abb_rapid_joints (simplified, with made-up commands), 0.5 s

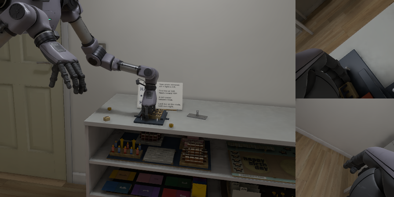R joints 12 36 131 -147 99 -157, 430 -247 345, 0 0 -100, 100 0 0, 96, tips 15 -12 123, 26 105 124, 5 106 125, -16 106 122, -40 102 103. L joints 2 35 77 53 -79 -87, 359 502 35, -7 32 -94, -23 92 33, 36, tips 15 -21 124, 23 -72 125, 5 -72 126, -11 -40 64, -27 -38 58. Torso joints 783. Base. Camera 1031 -959 558, -40 88 -26, 90 42 4
T_ROB_R: MoveAbsJ [11.9,36.1,131.1,-147.3,99.1,-156.9], v10, fine, tool0;
T_ROB_R: g_MoveTo 96.0;
T_ROB_R: Set_thumb [15.0,-12.1,123.1];
T_ROB_R: Set_index [25.9,105.4,124.4];
T_ROB_R: Set_middle [5.0,106.3,125.3];
T_ROB_R: Set_ring [-16.1,106.2,121.7];
T_ROB_R: Set_little [-39.7,102.0,103.2];
T_ROB_L: MoveAbsJ [2.0,35.2,76.5,53.4,-79.3,-87.0], v10, fine, tool0;
T_ROB_L: g_MoveTo 35.9;
T_ROB_L: Set_thumb [14.7,-21.0,124.2];
T_ROB_L: Set_index [22.7,-72.0,125.4];
T_ROB_L: Set_middle [5.0,-71.8,125.7];
T_ROB_L: Set_ring [-11.4,-40.2,63.9];
T_ROB_L: Set_little [-27.1,-37.8,57.8];
Set_torso [783.3];
Set_base [0.0,0.0,0.0];

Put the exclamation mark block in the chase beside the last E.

T_ROB_L: MoveAbsJ [1.6,34.4,77.9,49.6,-79.7,-85.4], v40, fine, tool0;
T_ROB_L: g_MoveTo 35.8;
T_ROB_L: Set_thumb [14.6,-21.2,124.2];
T_ROB_L: Set_index [22.5,-72.0,125.4];
T_ROB_L: Set_middle [5.0,-71.9,125.7];
T_ROB_L: Set_ring [-11.5,-40.2,65.4];
T_ROB_L: Set_little [-27.4,-37.7,59.0];
Set_base [-0.1,0.1,0.0];
